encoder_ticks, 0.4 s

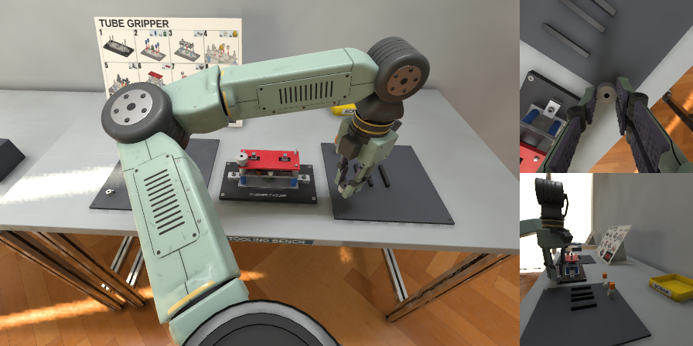R joints -34 103 73 118 70 99 -30, 579 -184 921, 0 0 -100, -85 -53 0, 24. Torso joints 590. Base. Camera 235 1 1319, 68 1 -73, 1 -100 0
1658,3223,2873,3396,2843,3171,1708,24,590,0,0,2048

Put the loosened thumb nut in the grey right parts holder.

1676,3182,2896,3421,2886,3163,1860,14,590,0,0,2048
